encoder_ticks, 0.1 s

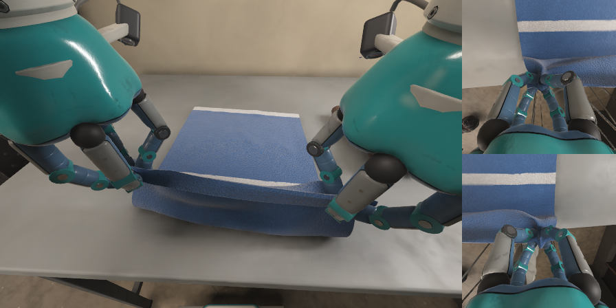R joints 140 16 -131 139 -105 20 105, 245 -107 909, 8 -1 -100, -79 -61 -5, 9, tips 0 -12 118, 10 0 123, 0 11 123, -9 0 123. L joints 92 41 -93 136 -102 73 63, 275 104 913, 8 -1 -100, 60 -80 6, 9, tips 0 12 119, 10 0 123, 0 -10 122, -8 0 123. Torso joints 448. Base. Head 0 43. Camera 159 0 1046, 73 0 -68, 0 -100 0
3637,2228,552,3632,849,2272,3237,9,0,-12,118,10,0,123,0,11,123,-9,0,123,3100,2513,994,3600,884,2882,2760,9,0,12,119,10,0,123,0,-10,122,-8,0,123,448,0,0,2048,2048,2537

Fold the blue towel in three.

3637,2229,551,3631,850,2272,3237,0,0,1,110,-23,0,95,0,-23,95,26,0,94,3100,2514,994,3598,886,2882,2757,0,0,-3,109,-23,0,95,0,23,95,25,0,94,448,0,0,2048,2048,2537
